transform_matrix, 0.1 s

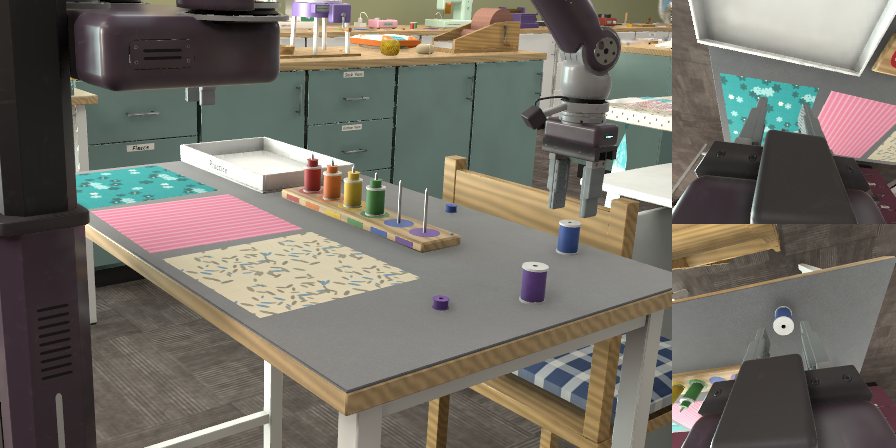R 550 -327 74, 0 0 -100, -1 -100 0, 46. L 312 362 160, 0 0 -100, -1 -100 0, 46. Base. Camera -456 -1074 378, 58 76 -28, 80 -60 3
right matrix: 1.000 -0.014 -0.005 0.550 -0.014 -1.000 0.001 -0.327 -0.005 -0.001 -1.000 0.074; gripper: 0.046
left matrix: 1.000 -0.009 0.001 0.312 -0.009 -1.000 0.001 0.362 0.001 -0.001 -1.000 0.160; gripper: 0.046
base: 0.000 0.000 0.000

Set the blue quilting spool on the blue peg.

right matrix: 1.000 -0.014 -0.001 0.550 -0.014 -1.000 -0.001 -0.327 -0.001 0.001 -1.000 0.073
